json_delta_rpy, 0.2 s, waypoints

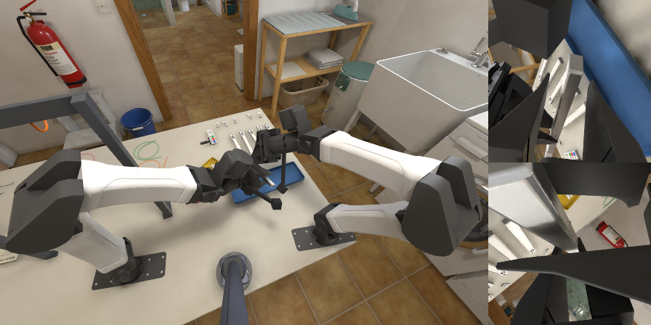R 293 -106 130, 45 67 -59, -37 74 56, 17. L 234 -141 117, 54 -63 -56, -29 49 -82, 40. Camera -86 -13 638, 60 -10 -79, -17 -99 0

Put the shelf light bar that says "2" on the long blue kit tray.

{"right": {"position": {"x": 0.7, "y": -5.0, "z": -3.2}, "rotation": {"roll": -0.2, "pitch": -0.4, "yaw": 2.2}, "grip": 0.09}, "left": {"position": {"x": -2.1, "y": 3.5, "z": 7.5}, "rotation": {"roll": -0.6, "pitch": -0.3, "yaw": 0.3}}}
